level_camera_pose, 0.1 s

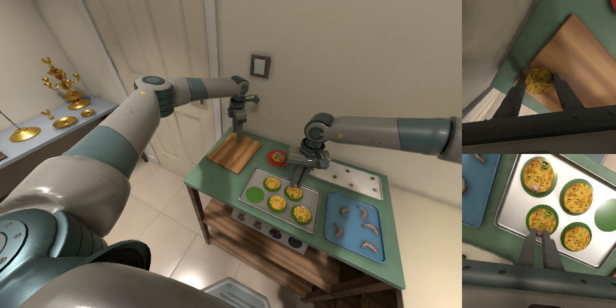R 254 547 370, -1 100 -7, -98 0 19, 14. L 30 552 678, 0 100 0, 27 0 -96, 58. Base. Camera 579, 0 71 70, 100 0 0
R564637343499600493402500519014 L508638419500600500527500404058 B500500500

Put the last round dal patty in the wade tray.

R564637342499600493402500519018 L508638419500600500527501404055
